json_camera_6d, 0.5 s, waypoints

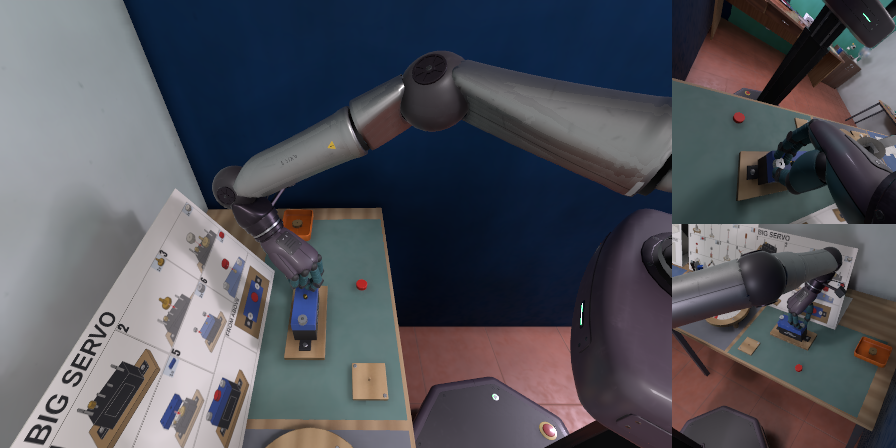R -62 117 643, 3 73 69, 85 34 -40, 9, tips 15 33 125, 24 57 125, 7 57 125, -10 43 56, -22 41 51. Base. Camera 616, -3 -73 -69
{"arm": {"position": [-0.062, 0.117, 0.643], "rotation": [0.523, -0.599, 0.607, 0.852, 0.338, -0.401], "gripper": 0.009, "thumb": [0.015, 0.033, 0.125], "index": [0.024, 0.057, 0.125], "middle": [0.007, 0.057, 0.125], "ring": [-0.010, 0.043, 0.056], "little": [-0.022, 0.041, 0.051]}, "base": [0.000, 0.000, 0.000]}

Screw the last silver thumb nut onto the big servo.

{"arm": {"position": [-0.063, 0.116, 0.643], "rotation": [0.852, -0.373, 0.367, 0.523, 0.570, -0.634], "gripper": 0.000, "thumb": [0.019, 0.055, 0.117], "index": [0.022, 0.049, 0.122], "middle": [0.006, 0.047, 0.120], "ring": [-0.010, 0.042, 0.056], "little": [-0.021, 0.041, 0.051]}, "base": [0.000, 0.000, 0.000]}
